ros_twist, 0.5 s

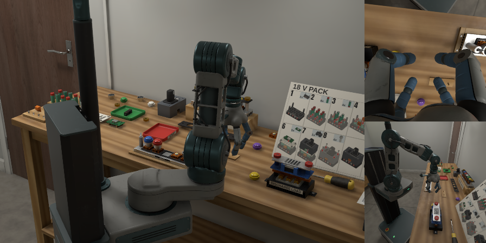R 431 148 109, 0 1 -100, 18 98 1, 60, tips 0 -39 157, 39 0 158, 0 39 158, -39 0 157. Base. Camera -407 -1153 875, 41 82 -40, 89 -45 0

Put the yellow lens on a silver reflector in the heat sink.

twist: {linear: {x: 0.101, y: -0.134, z: -0.067}, angular: {x: 0.00, y: 0.00, z: 0.06}}
gripper: {position: 0.060}
thumb: {thumb_x: 0.000, thumb_y: 0.000, thumb_z: 0.000}
index: {index_x: 0.000, index_y: 0.000, index_z: 0.000}
middle: {middle_x: 0.000, middle_y: 0.000, middle_z: 0.000}
ring: {ring_x: 0.000, ring_y: 0.000, ring_z: 0.000}
cmd_vel: {linear: {x: 0.000, y: 0.000}, angular: {z: 0.000}}
